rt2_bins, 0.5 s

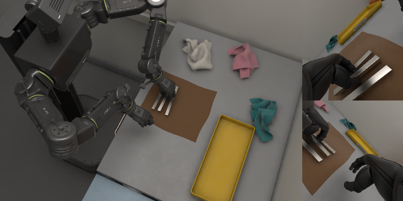R 467 -66 927, 0 0 -100, 100 9 0, 32, tips 13 17 104, 20 61 105, 5 62 105, -9 34 55, -18 33 50. L 503 108 874, 0 0 -100, -100 1 0, 9, tips 12 -26 104, 19 -48 105, 4 -48 105, -8 -36 47, -18 -35 43. Base. Camera 739 -562 2172, -20 42 -88, 91 41 -1

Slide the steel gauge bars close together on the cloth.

0 128 128 128 128 128 128 153 128 128 128 128 128 128 128 128 128 128 128 128 128 128 128 128 129 123 128 128 128 255 128 128 128 128 128 128 128 128 128 128 128 128 128 128 128 128 128 128
